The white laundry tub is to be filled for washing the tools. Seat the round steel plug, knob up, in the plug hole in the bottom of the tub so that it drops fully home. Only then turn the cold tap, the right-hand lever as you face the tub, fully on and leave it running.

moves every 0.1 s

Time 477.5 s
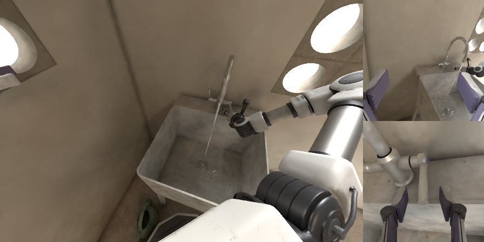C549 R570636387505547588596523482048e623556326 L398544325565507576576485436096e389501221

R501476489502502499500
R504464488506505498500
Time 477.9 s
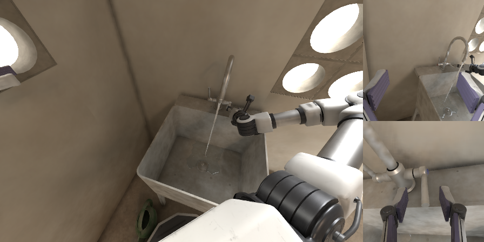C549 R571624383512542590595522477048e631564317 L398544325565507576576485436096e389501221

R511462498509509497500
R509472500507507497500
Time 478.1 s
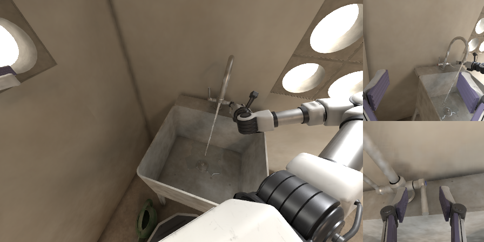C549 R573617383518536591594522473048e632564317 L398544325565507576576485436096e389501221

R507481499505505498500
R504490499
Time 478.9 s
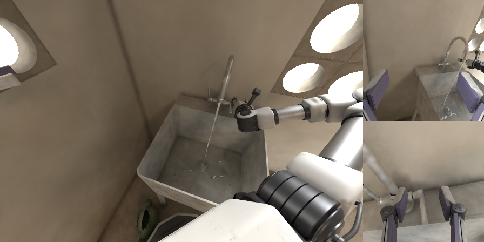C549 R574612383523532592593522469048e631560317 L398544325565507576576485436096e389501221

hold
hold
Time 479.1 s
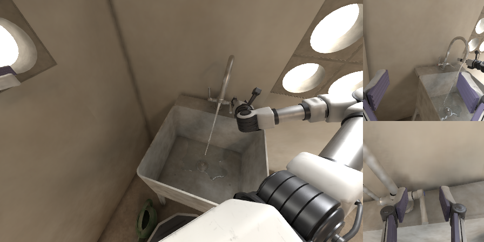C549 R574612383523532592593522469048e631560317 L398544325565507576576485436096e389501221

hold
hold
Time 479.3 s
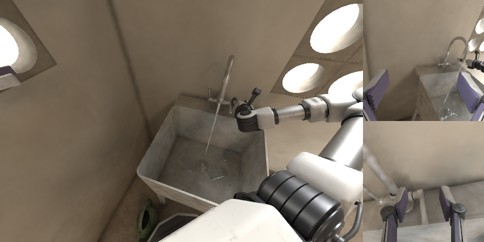C549 R574612383523532592593522469048e631560317 L398544325565507576576485436096e389501221

hold
hold
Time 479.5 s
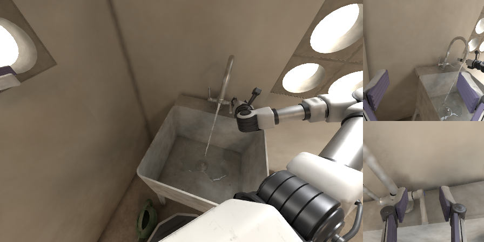C549 R574612383523532592593522469048e631560317 L398544325565507576576485436096e389501221

hold
hold
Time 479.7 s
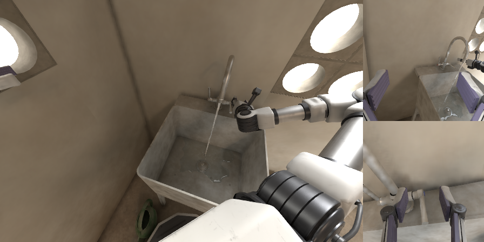C549 R574612383523532592593522469048e631560317 L398544325565507576576485436096e389501221

hold
hold
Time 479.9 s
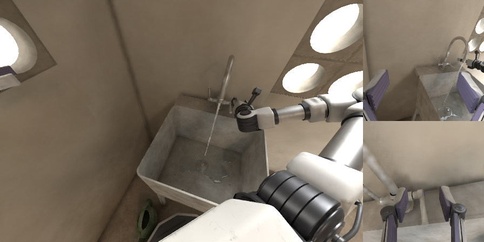C549 R574612383523532592593522469048e631560317 L398544325565507576576485436096e389501221

hold
hold
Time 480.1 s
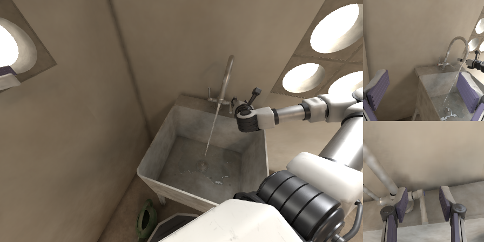C549 R574612383523532592593522469048e631560317 L398544325565507576576485436096e389501221

hold
hold
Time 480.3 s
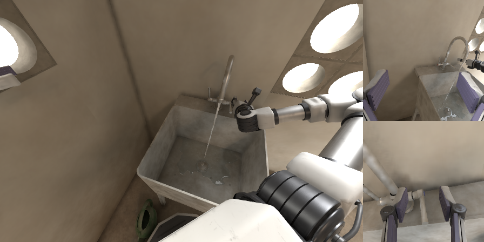C549 R574612383523532592593522469048e631560317 L398544325565507576576485436096e389501221

hold
hold
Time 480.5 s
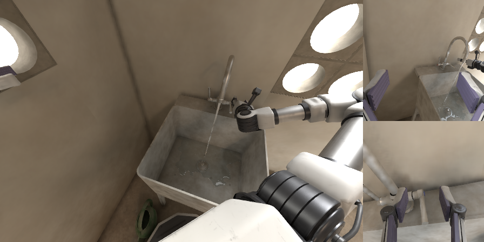C549 R574612383523532592593522469048e631560317 L398544325565507576576485436096e389501221

hold
hold
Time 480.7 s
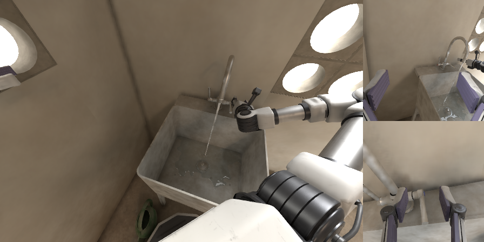C549 R574612383523532592593522469048e631560317 L398544325565507576576485436096e389501221

hold
hold
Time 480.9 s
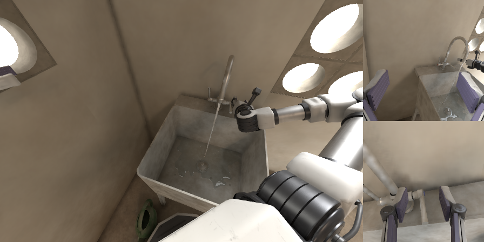C549 R574612383523532592593522469048e631560317 L398544325565507576576485436096e389501221

done
